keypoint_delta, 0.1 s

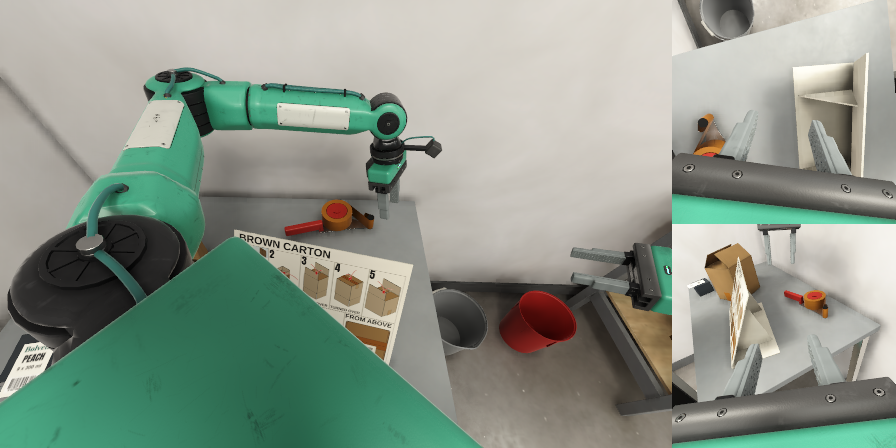R 458 466 277, -85 31 43, 45 -1 89, 50. L 125 491 454, 15 97 -21, -47 -12 -87, 56. Base. Head 41 51. Camera 798, 0 78 63, 100 0 0

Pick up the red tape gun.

R500500500 L473535530479499498457509506 B500500500
